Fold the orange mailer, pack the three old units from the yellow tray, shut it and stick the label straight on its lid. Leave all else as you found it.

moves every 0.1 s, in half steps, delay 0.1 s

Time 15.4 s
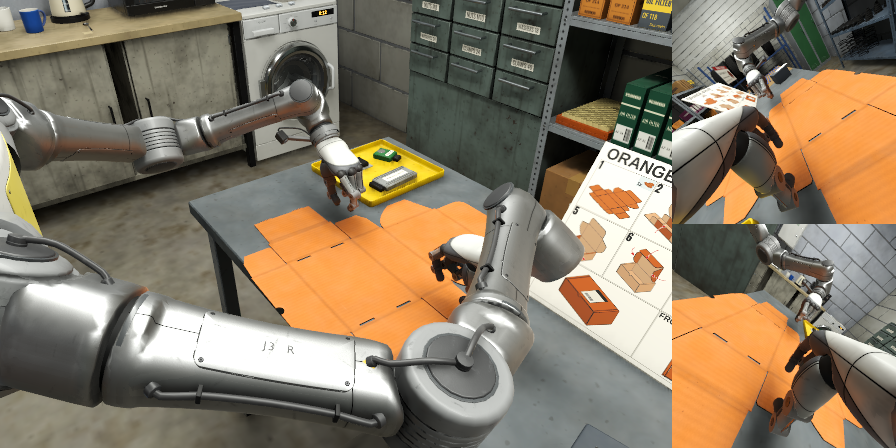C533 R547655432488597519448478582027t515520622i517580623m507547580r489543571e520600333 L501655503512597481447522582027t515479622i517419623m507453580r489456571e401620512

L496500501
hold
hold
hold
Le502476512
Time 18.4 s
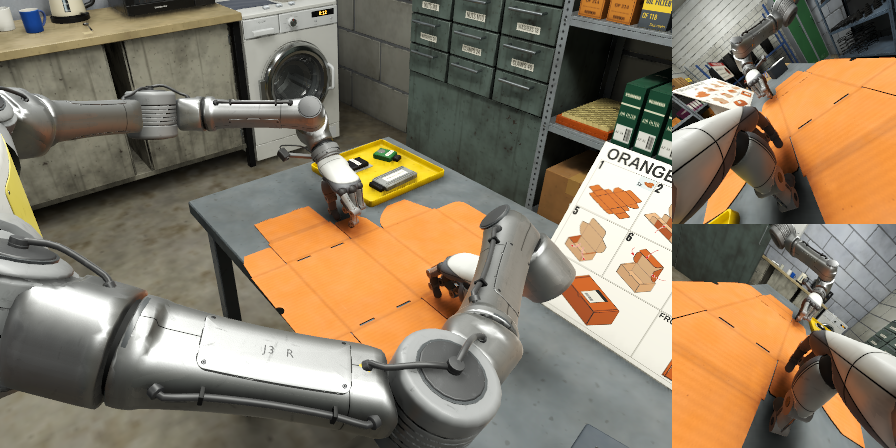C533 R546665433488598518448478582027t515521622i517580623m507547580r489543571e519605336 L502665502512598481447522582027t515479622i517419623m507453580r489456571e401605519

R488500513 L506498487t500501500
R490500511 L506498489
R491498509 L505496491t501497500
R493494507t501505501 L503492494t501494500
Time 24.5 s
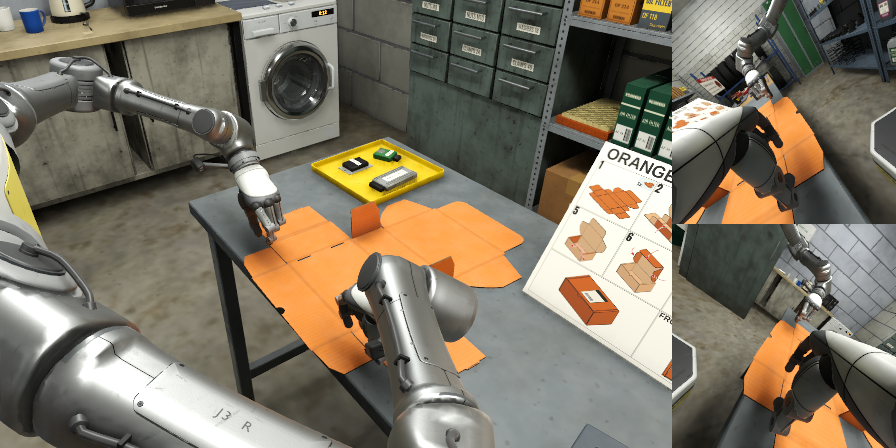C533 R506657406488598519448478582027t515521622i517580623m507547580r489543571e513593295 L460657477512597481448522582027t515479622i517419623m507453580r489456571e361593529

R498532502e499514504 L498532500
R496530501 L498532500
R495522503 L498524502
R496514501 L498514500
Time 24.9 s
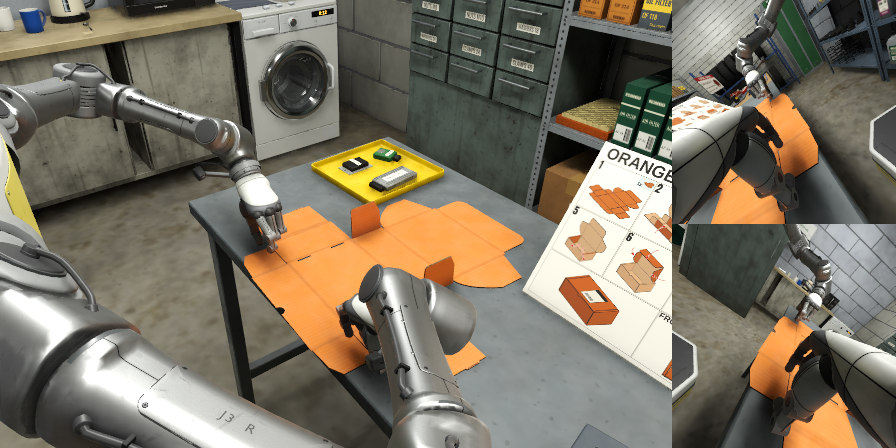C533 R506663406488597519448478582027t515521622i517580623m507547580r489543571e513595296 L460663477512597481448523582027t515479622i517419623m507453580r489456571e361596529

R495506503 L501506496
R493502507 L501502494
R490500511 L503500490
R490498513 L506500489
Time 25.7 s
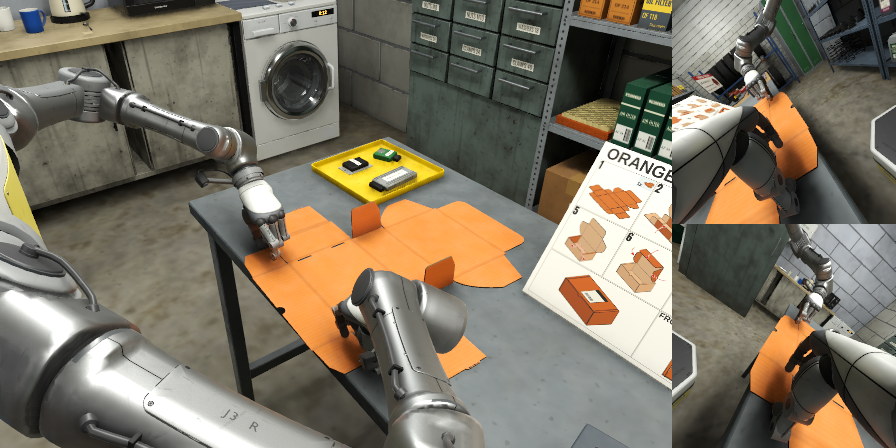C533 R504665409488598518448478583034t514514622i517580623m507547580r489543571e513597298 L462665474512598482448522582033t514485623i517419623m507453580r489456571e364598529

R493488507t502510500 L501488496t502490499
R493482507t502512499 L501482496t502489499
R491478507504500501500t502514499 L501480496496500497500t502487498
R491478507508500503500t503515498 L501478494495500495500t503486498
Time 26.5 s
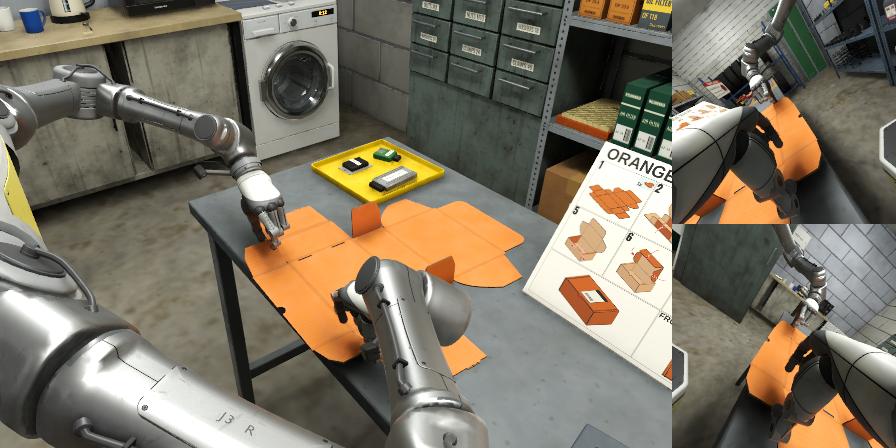C533 R503657410484595526449469581034t514514623i517580623m507547580r489543571e512596295 L463656473517595474449531580033t514485622i517419623m507453580r489456571e361596529

R483474524524498515500t504520497 L511476479476500487500t504481498
R478480527526498518500t504520498 L512480473474500484500t503482499
R474488531526498518500e487550504 L515488468472502484500
R476490531524500517500t501505501 L516492470474502484500t501496501
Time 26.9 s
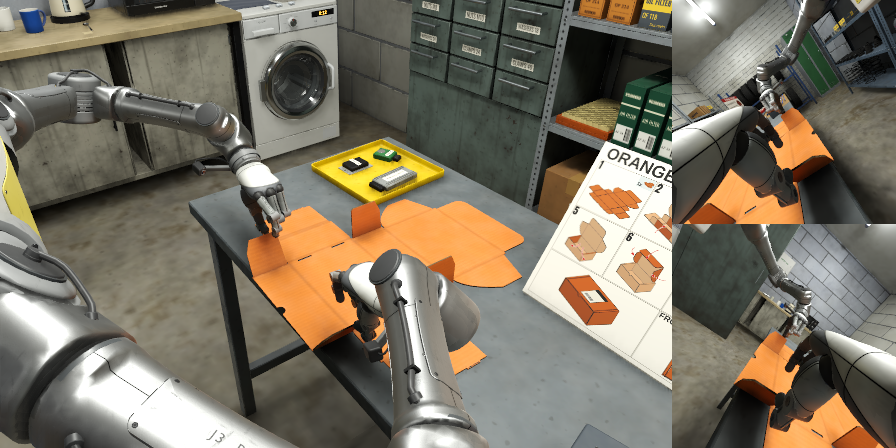C533 R500650415474588541453452574015t517533619i517580623m507547580r489543571e510603295 L465650469526588460453548574015t517467619i517419623m507453580r489456571e359603527

R478486529518500513500t500499501 L516490470480500487500t500502503
R476490529515500510500t499496502 L517494468485500490500t499506503
R480496528t499494502 L516498474t498509503
R485500524t499493501 L511504477496500497500t498511503e523508497
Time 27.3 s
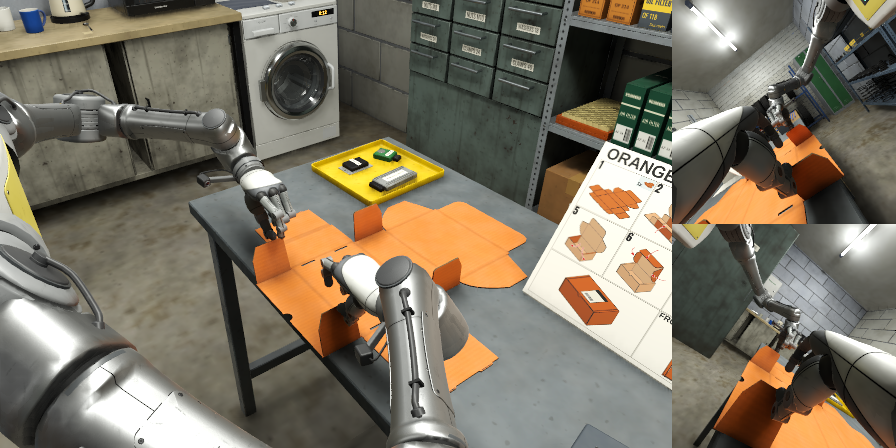C533 R496648421467579551458439567016t517532621i517580623m507547580r489543571e509610297 L470647462533579449458561567014t517466620i517419623m507453580r489456571e361610525

R485502520504500501500t499492501 L511508479496500497500t498513503
R485506518504500503500t499492501 L511512481494500497500t498514503
R485512520504500503500t499493501 L511512481494500497500t499508501
R483518524t499495500 L511518477
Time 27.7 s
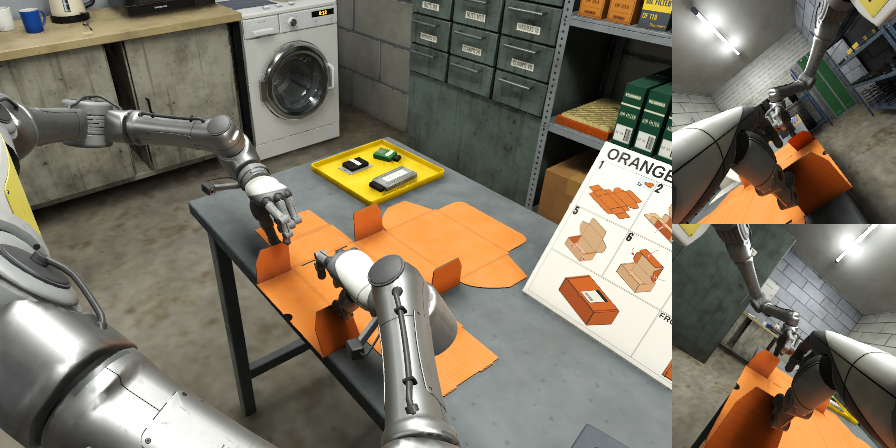C533 R494648425466578553458437566024t515524622i517580623m507547580r489543571e509612300 L472648458533578447458563566027t515479623i517419623m507453580r489456571e363612524

R483526522 L511526477500500500500
R485530520496500497500t500498500 L511530481504500501500
R487532518493500495500e509496519 L508532483508498503500t500499499
R486532516491500493500 L508532485507498505500t501498499
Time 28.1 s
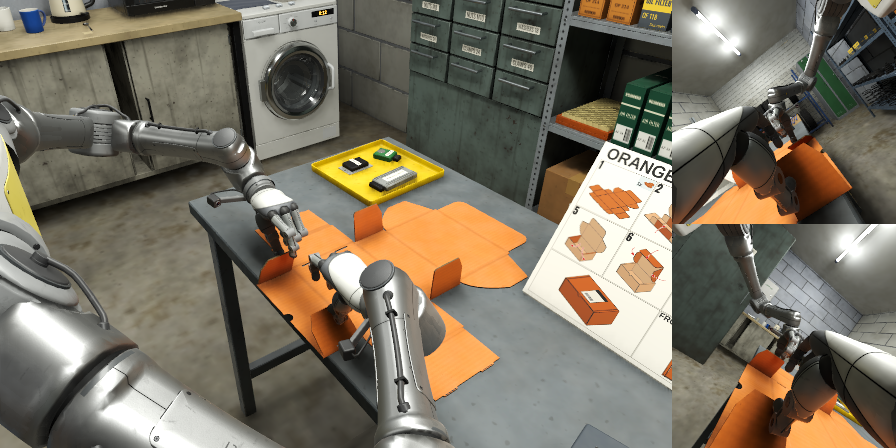C533 R490654430466579552458438566028t515519622i517580623m507547580r489543571e510615305 L475654453533578448458562566031t514483623i517419623m507453580r489456571e368616522

R488526513 L506526489508500503500t501498499
R490518511495500495500t500501500 L503520490506500503500t500498500e522494501
R495510505 L501510494e518492502
R495506503
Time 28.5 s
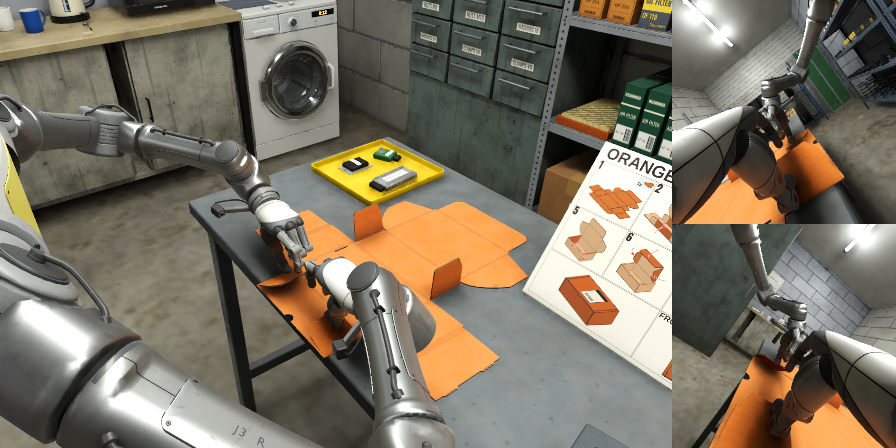C533 R489659432469582548456443569028t515520622i517580623m507547580r489543571e511614308 L477659451531582452456558569028t515480622i517419623m507453580r489456571e372615522

Rt500500501 L498502502
hold
hold
R498494500 L495488505500500500500
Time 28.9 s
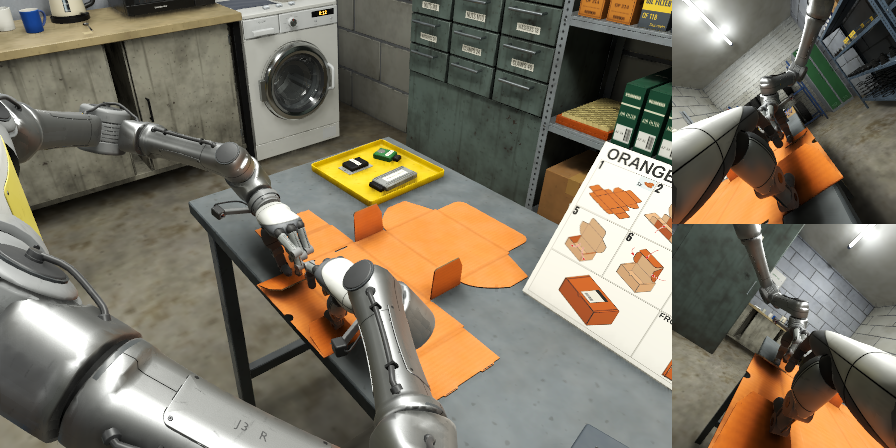C533 R489659432470583547455444570027t515521622i517580623m507547580r489543571e512613308 L477660451531582452456557569027t515479622i517419623m507453580r489456571e372615522

R501482496500500500500 L492472511502500500500
R504462488498502498500t500500501 L488452516506500503500t500500501
R508448483493502495500 L483440524511500508500
R511440477487500492500e520424485 L480434528518500513500
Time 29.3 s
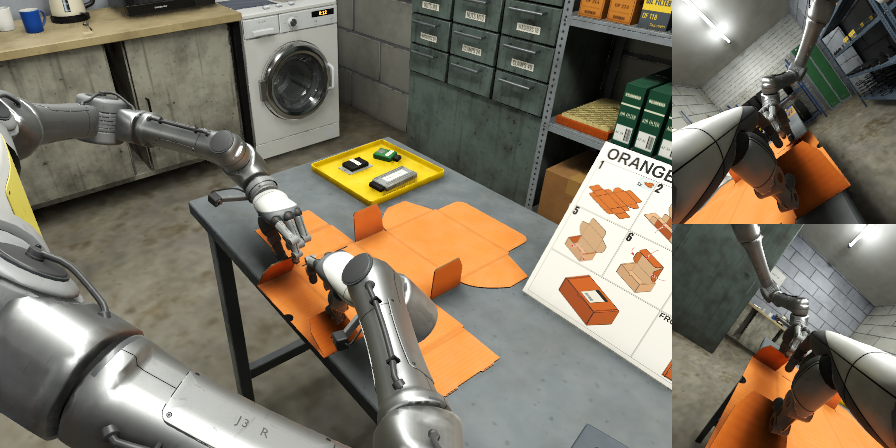C533 R490654430471584546456445571027t515520623i517580623m507547580r489543571e512610307 L475652454530584454455554571027t515479623i517419623m507453580r489456571e370610525

R512442473483498490500t500500499e520416487 L483438532524500515500t500500499
R513452467478500487500 L500450530528500518500
R507464463474500484500 L519464523528498520500e552422507
R498482459474500484500 L542476518530496520500e577438496
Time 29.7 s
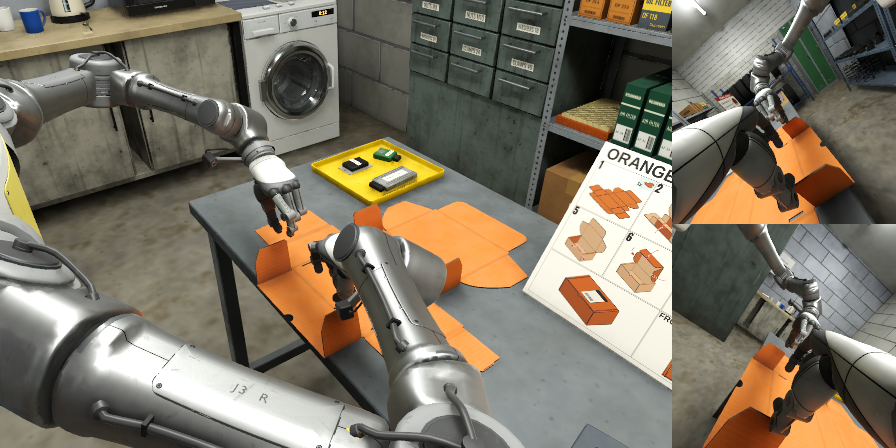C533 R494643422480593532451462579027t515520622i517580623m507547580r489543571e517588303 L475640461517595473448532579027t515479622i517419623m507453580r489456571e375586530

R490498458476500485500 L559488510530496518500e592454488
R489506466482500487500 L567508497526498516500
R489506476487500492500 L570528487522498513500
R491504489 L570546477519498511500
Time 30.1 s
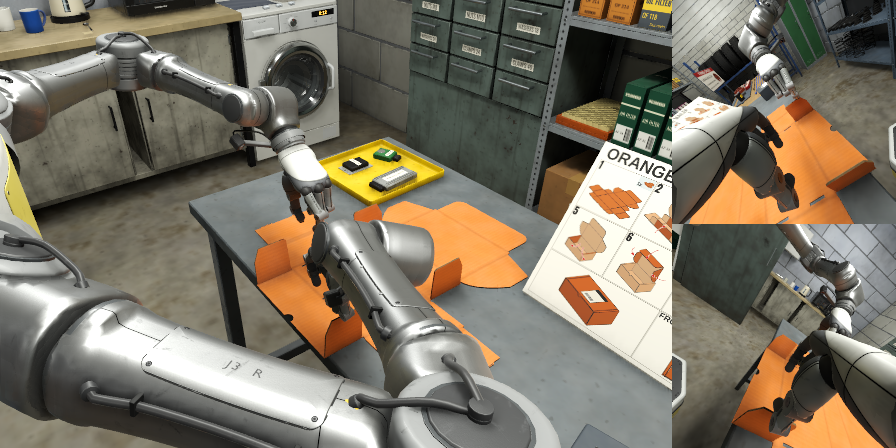C533 R493643415488597519448477583027t515520622i517580623m507547580r489543571e517581302 L486641462506599490444512582027t515479622i517419623m507453580r489456571e390580528

L566558473513500508500
R496500501 L554550475510500503500
L537536483506500501500
L516520490
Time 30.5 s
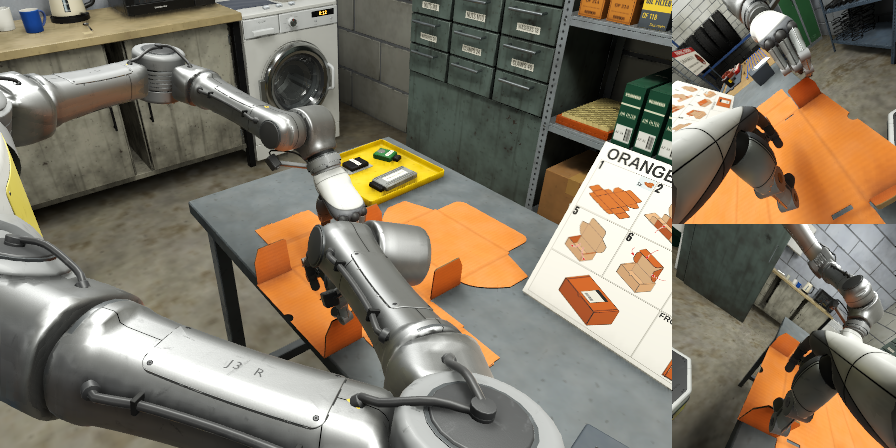C533 R492644414488598518448479583027t515520622i517580623m507547580r489543571e517580301 L499651458500600499443501582027t515479622i517419623m507453580r489456571e408584520

hold
hold
L496500499500500500500
L498500500
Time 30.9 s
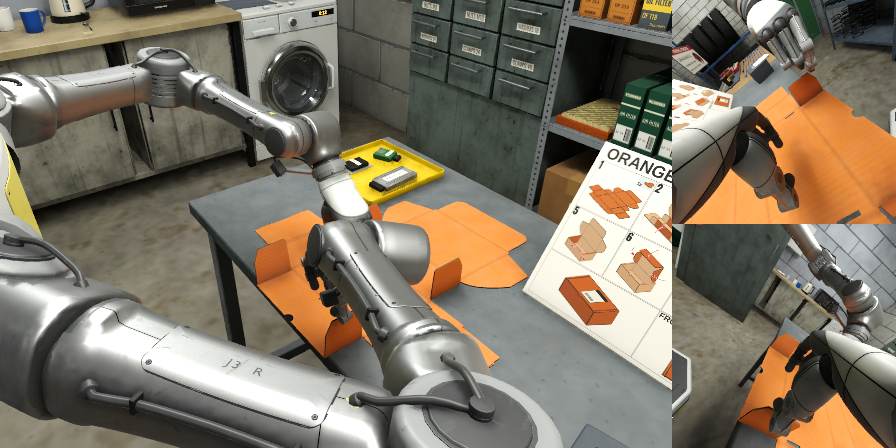C533 R492643414488598518448479583027t515520622i517580623m507547580r489543571e517580301 L501653457500600500443500582027t515479622i517419623m507453580r489456571e411586518

hold
hold
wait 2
R494502499
hold
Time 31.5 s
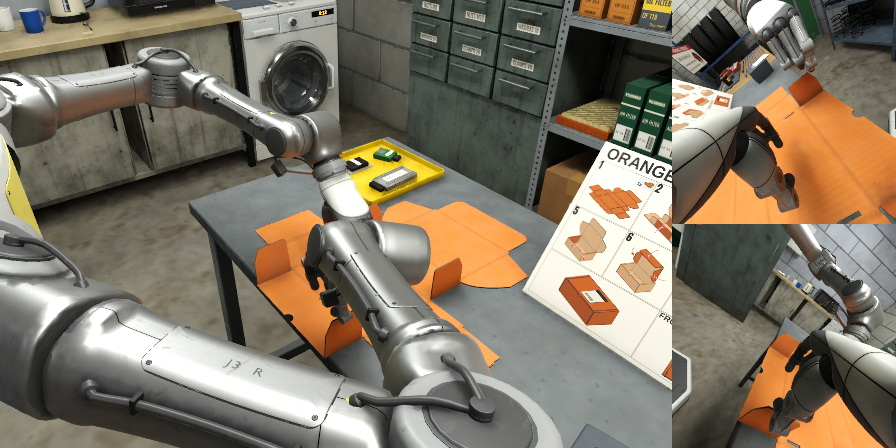C533 R492643414488598518448479583027t515520622i517580623m507547580r489543571e517580301 L501653457500600500443500582027t515479622i517419623m507453580r489456571e411586518

R496500501
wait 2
R507500493498496498500 L503500494500498500500
R516500486498494498500 L510500487500494500500
R521498483500494500500 L512498484500494500500
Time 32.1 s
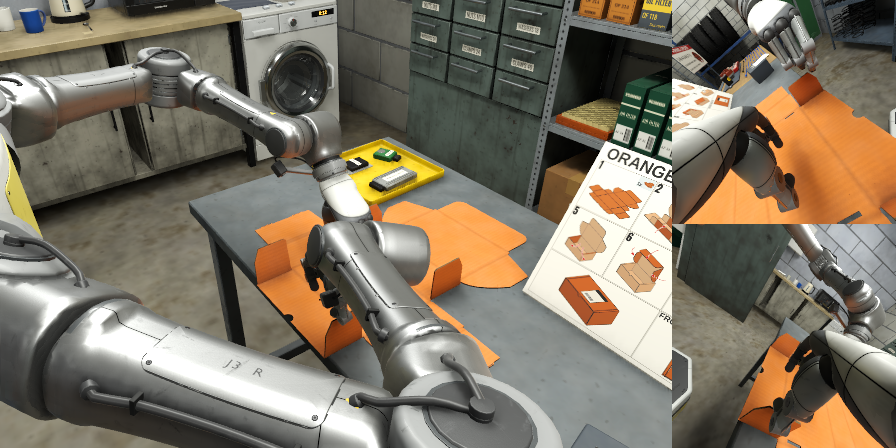C533 R493644413489598517447480582027t515520622i517580623m507547580r489543571e517580301 L501653456500600500443500582027t515479622i517419623m507453580r489456571e411586518

R520498485500494500500 L512498486500494498500
R512500489 L507500491
hold
hold
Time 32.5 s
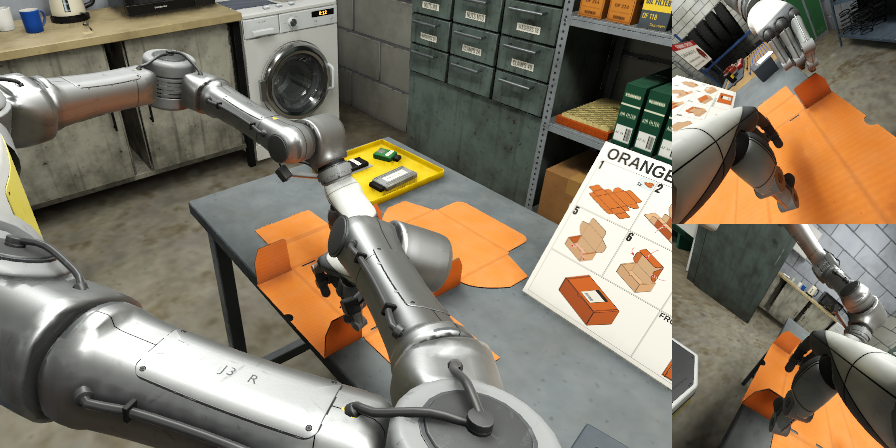C533 R497644410488598517444480580027t515520622i517580623m507547580r489543571e516580299 L504653453500600500440500580027t515479622i517419623m507453580r489456571e414586516

R498498502500500500500
hold
hold
R496506501t500501500i500498500 L496496499t500499500i500502500
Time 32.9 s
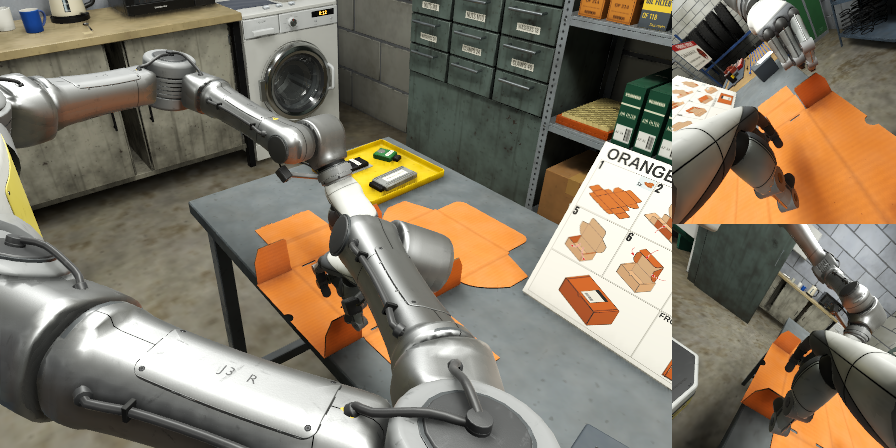C533 R497644410488598517444479580027t515520622i517580623m507547580r489543571e516580299 L504653453500600500440500580027t515479622i517419623m507453580r489456571e414586517

R496510501t501504500i501495500 Lt501496500i501505500
R496518501 L498496502
R498524502t501504500i501495500 Lt500496500i500505500
R498528500t500504500i500495500 L498508500t501496500i500504500
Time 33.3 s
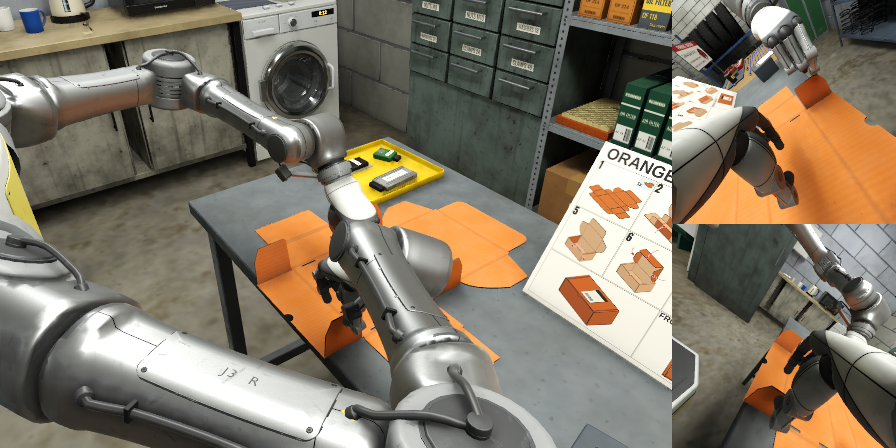C533 R497647410488598517444479580021t515524622i518575623m507547580r489543571e516582299 L504652454501600500440500580020t515475622i518425623m507453580r489456571e414586517

R498528500t501504500i500495500 L498524498i500504500
R496528501t500504500i500495500 L498542498t501496500i501505500e512518489
R496526501t501504500i501495500 L498550498t501496500
R498520502t501504500i501495500 L500546498500500500500t501496500i501505500
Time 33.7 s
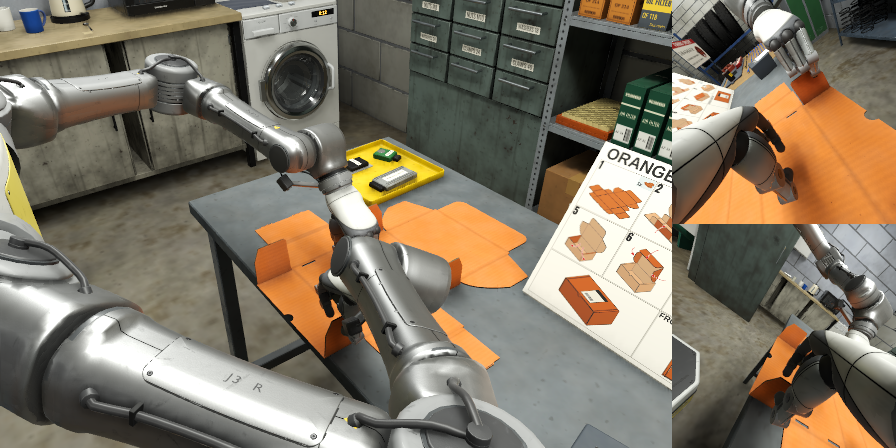C533 R497653410488598517444479580012t516529622i518569624m507547580r489543571e516585300 L504660453500600500440500580013t516470622i518430623m507453580r489456571e415590515

R498514500t501504500i501495500 L498536500t500496500i500504500
Rt500504500i500495500 L498526500t501496500i500504500
Rt501504500i500495500 L496522499t500496500i500505500
Rt500504500i500495500 L498520502t500496500
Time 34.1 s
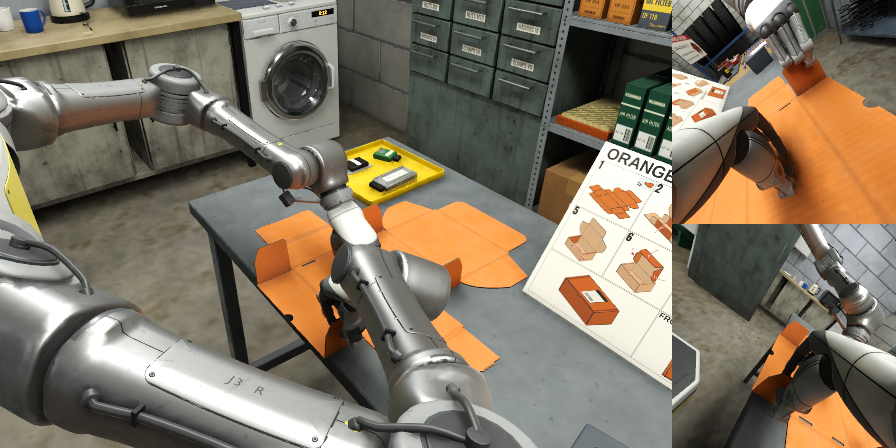C533 R497655410488598517444479580005t517534622i519563624m507547579r489543571e516586300 L504666453500600500440500580006t517466622i519435623m507453580r489456571e415593514

Rt501504500i501495500 L497522504t500496501i500504501
Rt501504501i501495500 L495526505
Rt501504501i501495500 L493528505t500497501
Rt501505500i500497500 Lt500497501i500503502
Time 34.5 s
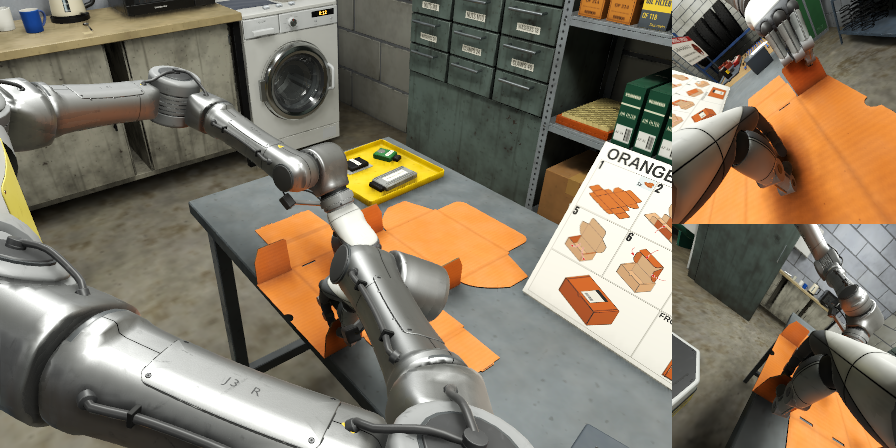C533 R497655410488598517444479580000t518540623i520557624m507547579r489543571e516586300 L505666452501600500440501580002t517463621i519438622m507453580r489456571e415594514

Rt501503500i500500499
Rt501508497i501492495m500499500r500500499
Rt502515493i503484490m500500497r500500497 L493528505t500497501
R499502504t502521490i504480487r500500497 Li500502502
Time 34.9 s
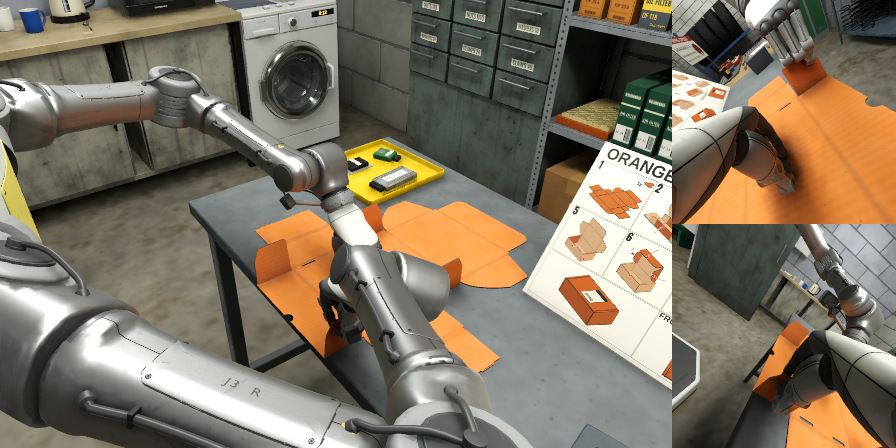C533 R497655410488598517444479580000t518541623i520556623m507547578r489543570e516586300 L505666452501600499440501580000t518462621i519439622m507453580r489456571e416594514

R501498506t502521490m500500497r500500497 Li500502502
R505492509t502521490m500500497r500500497
R512486514t502521490m500500497r500500497 Li500502502
R518484519t502522490m500500497r500500497e505492509
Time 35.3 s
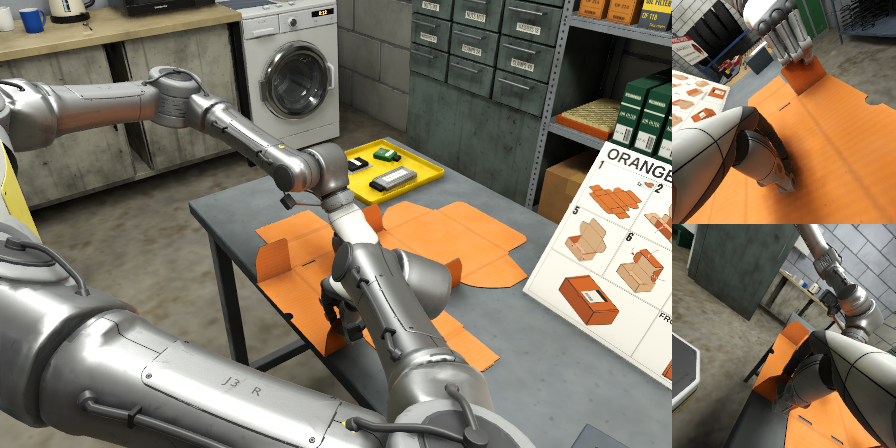C533 R498654410488598516444480581000t518541622i520555623m507547574r489543566e516586301 L505667452501600499440501580000t518462621i519440622m507453580r489456571e416594514

R523482521t502522490m500500497r500501497e506492515 Lt500501501i500499502
R525484524t502522490m500500497r500501497e506496515 Lt500493498i501506498m500500498r500500498
R529486526t502522489m500500497 Lt501485495i502513494m500500496r500500497
R531490526t503522489i504482488m500501497r500501498 Lt502482494i503515492r500500497
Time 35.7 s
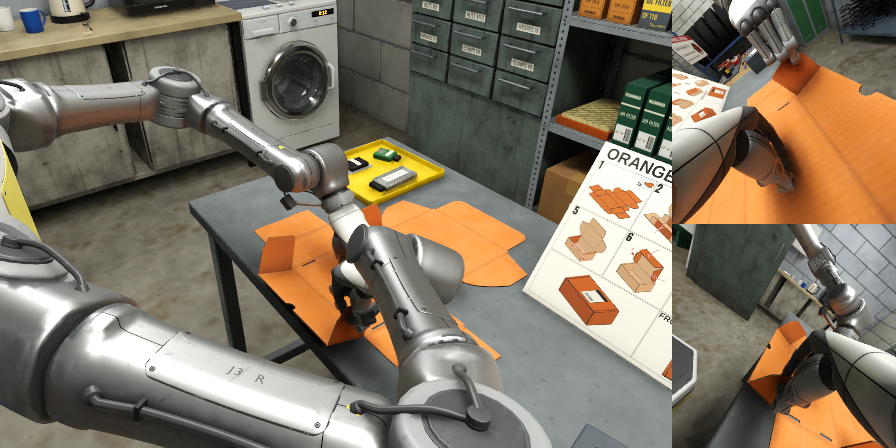C533 R503651414488598516444480581000t518541623i520555623m507547570r489544562e518585305 L505667453501600500439500580000t519458618i520445619m507453578r489456569e416595514

R534494529t503522489 Lt501485496i502511494m500500497r500500497
R538498531t503522489r500501499 Lt501485496m500500497r500500497
R540506532t502522489r500501499 Lt501485496m500500497r500500497
R538512529t502522490 Lt501486496i502511494m500500497r500500497
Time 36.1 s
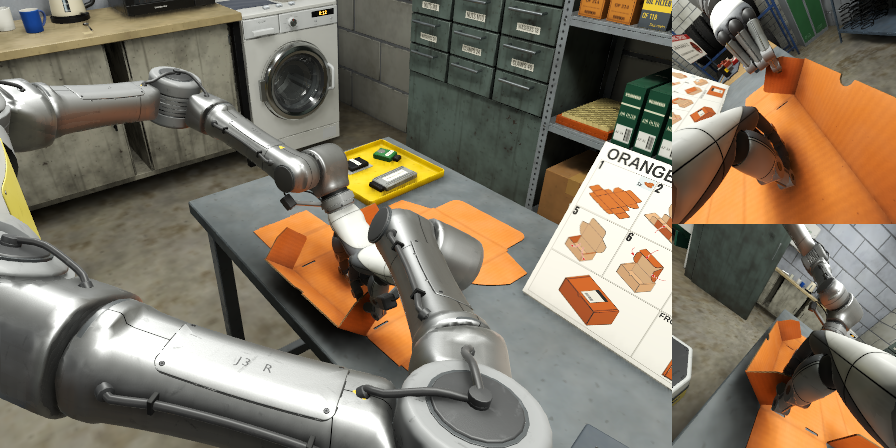C533 R510650419488598516444480581000t518541622i520555623m507548568r489546561e519586309 L505667453500600500440500580000t519456618i521446619m507453574r489456566e416595514

R537518525t502522490 Lt500486496m500500497r500499497
R533524525t502522490 Lt501486496m500500497r500499497
R528524520t502522490 Lt500486497m500500497
R518522515t502521489e502510516 Lt498507504i498494505m500500503r500500503
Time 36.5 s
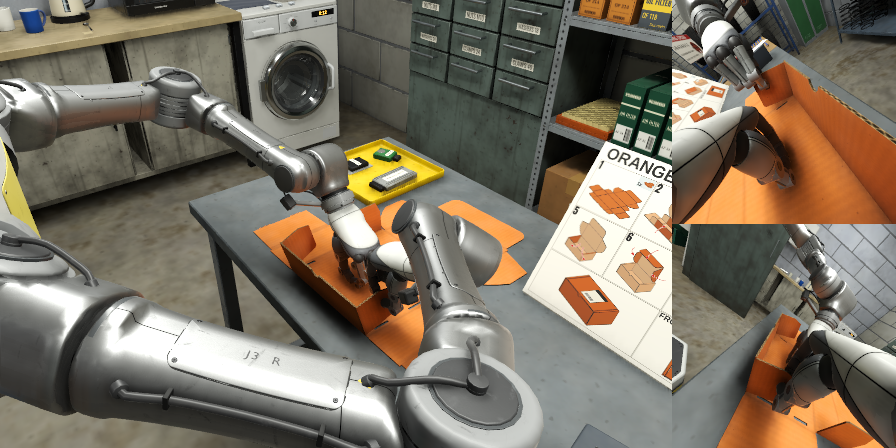C533 R517653424488598516444480580000t518541622i520556623m507548568r489546560e520590315 L505667453500600500440500580000t519456618i520446619m507453570r489455562e416595514

R511514508t502522489e501504508 Lt499504504i499497505m500500510r500501510
R504508503t502521490e500506502 Lt499503504i499498505
Rt502521490 Lt499503504
Rt502521490 Lt499502504i499498504r500500501
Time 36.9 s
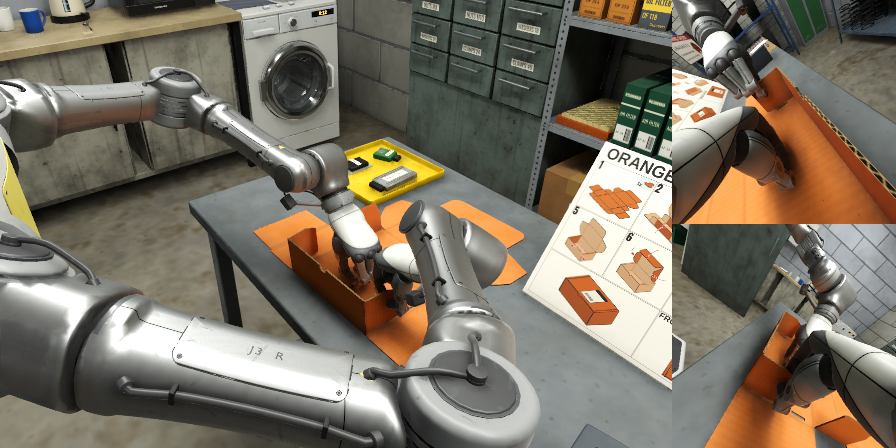C533 R519655425488598516444480580000t518541622i520556623m507548568r489546560e521590318 L505667453501600500440500580000t519458619i521447620m507453579r489456571e416595514

Rt502521490
Rt501511496i502490495
R502502500t500500499i500499500
Rt500499500i500501500
R500500502
R500498502t500499500 Lt499504503i499496503
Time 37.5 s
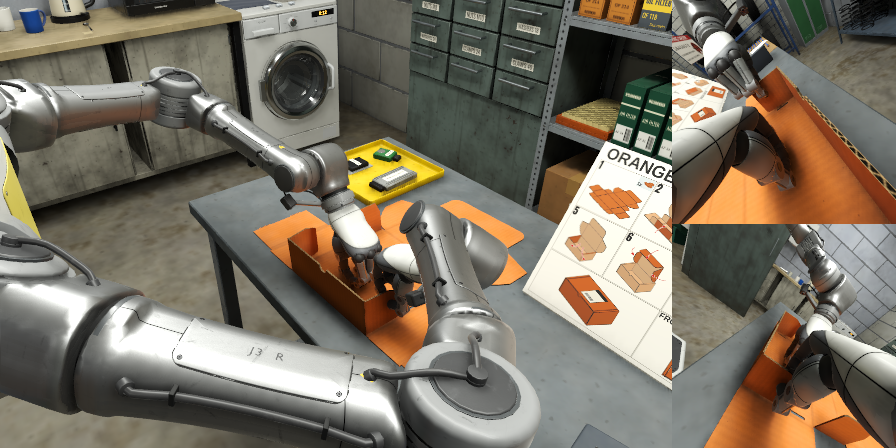C533 R519655425488598516444480580000t518540622i520557624m507548568r489546560e521591317 L505667453501600500440500580000t519458619i521447620m507453580r489456571e416595514

R500496502t500499500i500501500 Lt499497500i500503499m500500498r500500498
R500492502t499495500i499505500m500500501r500500501 Lt500489497i502510495m500500496r500500497
R502486502t499492500i499511500m500501504r500498505 Lt501485496i503513493r500500497
R506474503t498490500i498512500m500499504r500499506 Lt501485496m500500497r500500497
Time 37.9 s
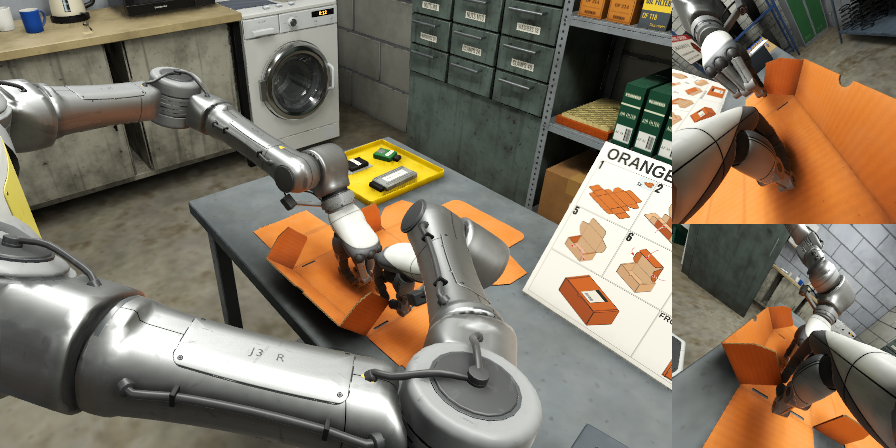C533 R519654425488598517444479580002t517537622i519561623m507548569r489546561e521590317 L505667453500600500440500580000t519458618i521447619m507453577r489456569e416595514

R510462501t498489500i498512500m500498508r500499506 Lt501485496m500500497r500500497
R517458496t498489500i498511500m500498508r500499506 Lt501486496m500500497r500500497
R526460485504500503500t499491500i499509500 Lt501486496m500500497r500500497
R539466467507500505500t499495500r500499503 Lt501486496m500500497r500499497
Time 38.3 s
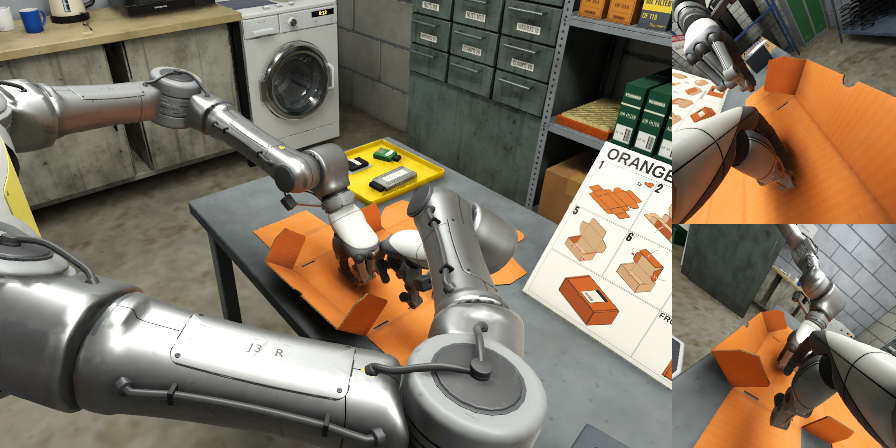C533 R522646425488598517444479580022t515523622i517577623m507546578r489544569e521587316 L505667453500600500440500580000t519458618i521448619m507453573r489456565e416595514

R548478446509500507500t500499500m500501501e490500458 Lt501486496m500500497r500499497
R553492435507500507500i500501500e489502460 Lt501486496m500500497
R554508431 Lt501486496m500499497r500499498
R552522430498500500500 Lt501486496
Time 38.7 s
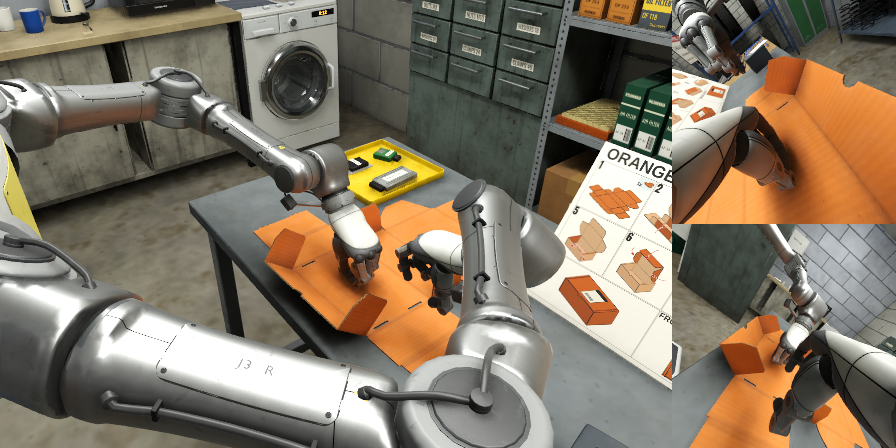C533 R531642415484596523445472579027t515521622i517580623m507547580r489543571e519586309 L505667453500600500439500580000t519458618i521448619m508453570r489455562e416595514

R550534432494500497500 Lt501486496r500499499
R542544441491500495500 Lt501486496r499499499
R530554456493500495500e497512495 Lt501486496
R518554472494500497500 Lt501486496
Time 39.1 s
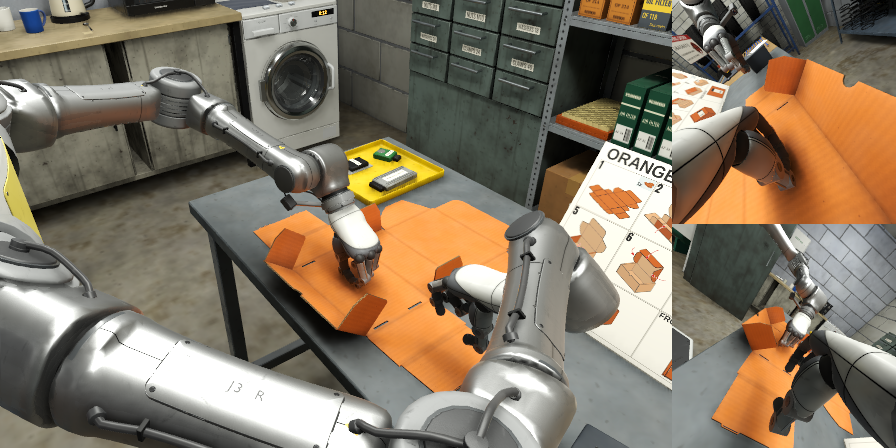C533 R542648400486597520445475580027t515521622i517581623m507547580r489543571e517589304 L505667453500600500439500580000t519458618i521448619m508452568r489454560e416595514

R508546487 Lt501486496
R500530498 Lt501486496
R498514502 Lt501486496
Lt501486496
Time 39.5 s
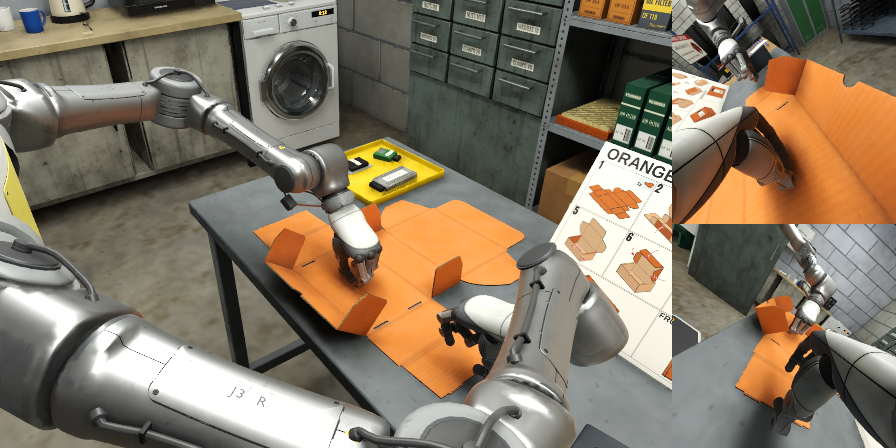C533 R545658396487597518445477580027t515521622i517581623m507547580r489543571e517592304 L505667453500600500439500580000t519458618i521448619m508452568r488454560e416595514

Lt501486496
Lt501486496
Lt501486496
Lt501486496
R502498502 Lt501486496
Lt501486496
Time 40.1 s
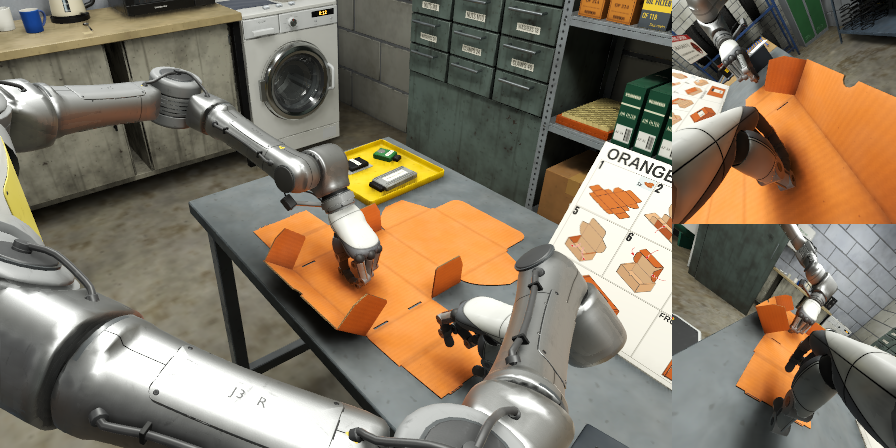C533 R545658396487597518445478580027t515521622i517581623m507547580r489543571e517592304 L505667453500600500439500580000t519458618i521448619m508452568r488454560e416595514

Lt501486496
Lt501486496
Lt501486496
R500502502 Lt501486496
R501510504500498500500 Lt501486496
R505518507500496500500 Lt501486496
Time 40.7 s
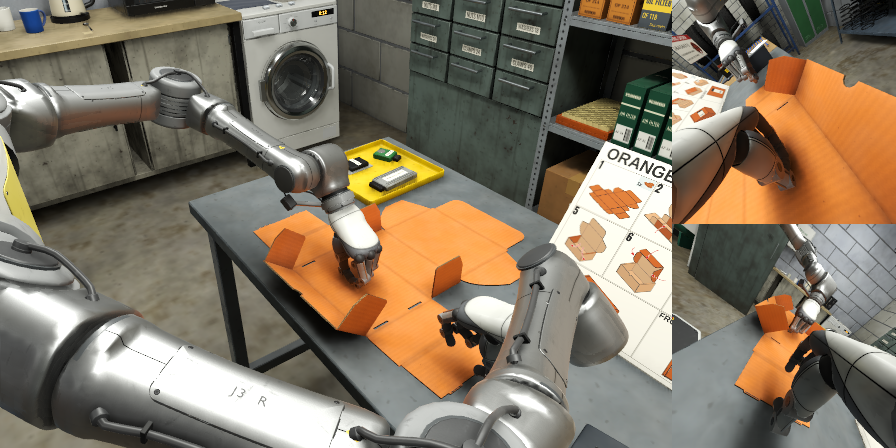C533 R546659397487597518444477580027t515521622i517581623m507547580r489543571e517593305 L505667453500600500439500580000t519458618i521448619m508452568r488454560e416595514

R507526509 Lt501486496
R505528509500498498500 Lt501486496
R501522506 Lt501486496
R497512504 Lt501486496
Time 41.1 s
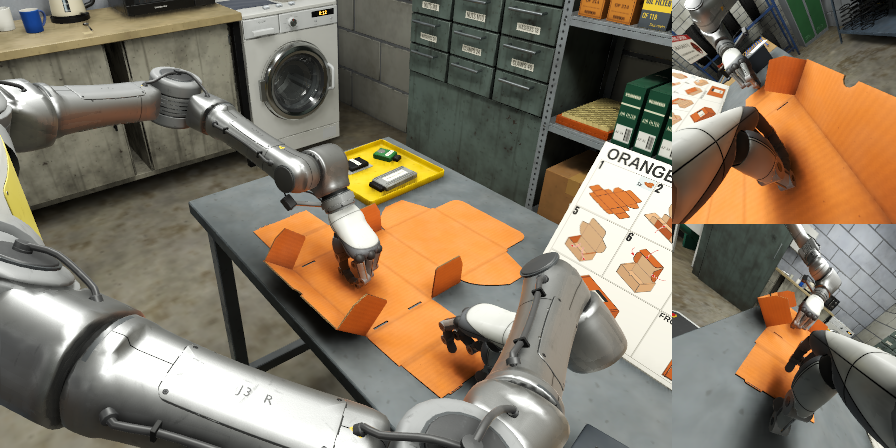C533 R547664398487597518442477579027t515521622i517581623m507547580r489543571e517596308 L505667453500600500440500580000t519458618i521448619m508452568r488454560e416595514

R495506505 Lt501486496
R495502507 Lt501486496
R493500509 Lt501486496
R490498511 Lt501486496
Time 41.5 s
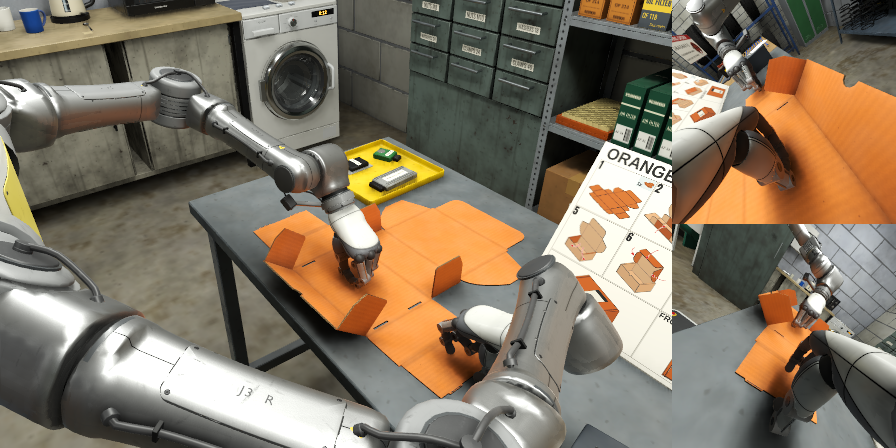C533 R546665399487597518442478579027t515521622i517581623m507547580r489543571e517597309 L505667453500600500439500580000t519458618i521448619m508452568r488454560e416595514

R490498511 Lt501486496
R493498509 Lt501486496
R495492507 Lt501486496
R495484505t501504500 Lt501486496
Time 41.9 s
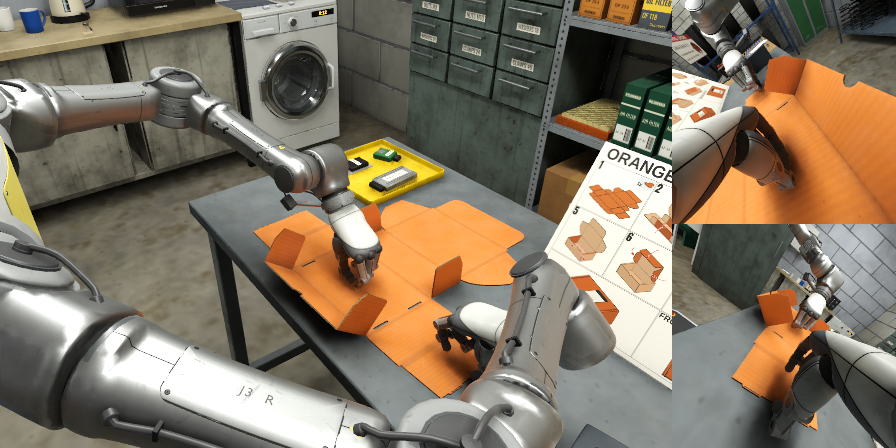C533 R545665400487598518443478579031t514517623i517581623m507547580r489543571e517597309 L505667453500600500440500580000t519458618i521448619m508452568r488454560e416595514

R495476505t501505499 Lt501486496
R495472507502498502500t501506499e504486503 Lt501486496
R495472507503498505500t501507499 Lt501486496
R495472507505500505500t502508499 Lt501486496
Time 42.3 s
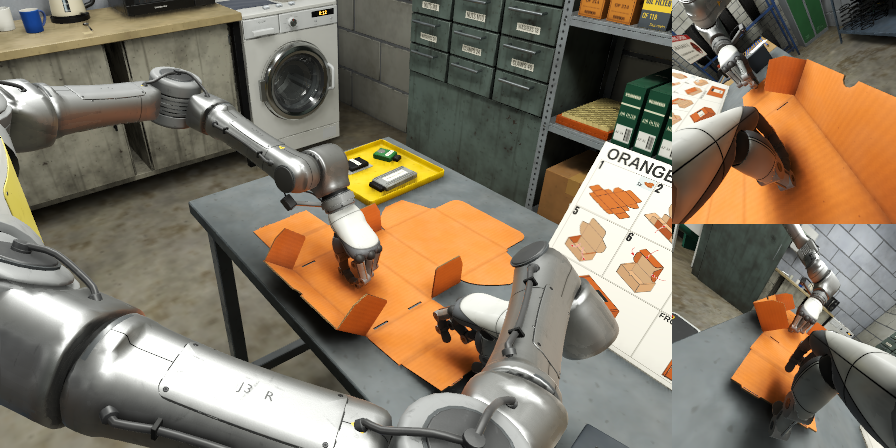C533 R545660401486597519442477578031t514517622i517581623m507547580r489543571e518594308 L505667453500600500440500580000t519458618i521448619m508452568r488454560e416595514

R495472507507500505500t501503500 Lt501486496
R493472507509500507500t500498500 Lt501486496
R493476507511500508500 Lt501486496
R493476509511500508500 Lt501486496
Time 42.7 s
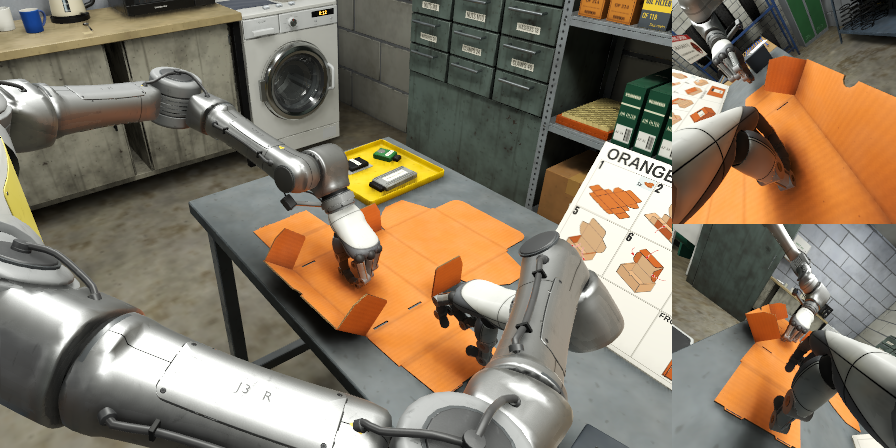C533 R543653403482595525444469576026t515522622i517581623m507547580r489543571e517594307 L505667453500600500439500580000t519458618i521448619m508452568r488454560e416595514

R493478509509500507500 Lt501486496
R492476511509500507500 Lt501486496
R492480511509500507500 Lt501486496
R493484509507500507500 Lt501486496
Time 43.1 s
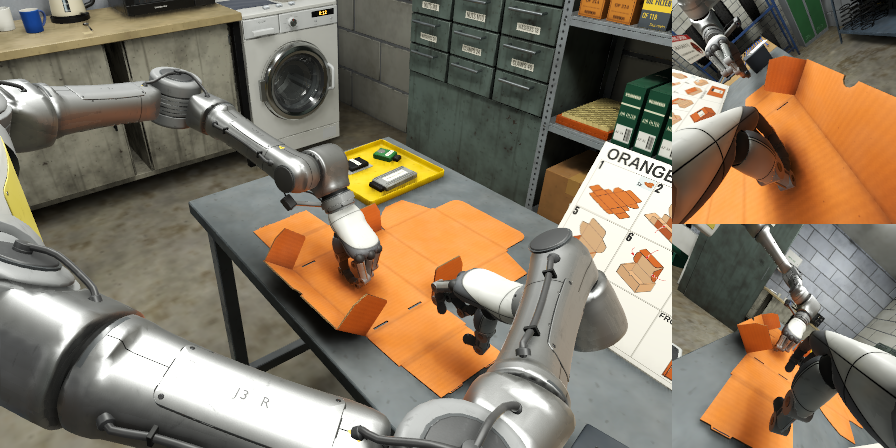C533 R542649405477592531445461574027t515521622i517581623m507547580r489543571e517594307 L505667453500600500439500580000t519458618i521448619m508452568r488454560e416595514

R501492496 Lt501486496
R510500485498500500500 Lt501486496
R515518480495500495500e500498500 Lt501486496
R515536480495500495500e499504504 Lt501486496
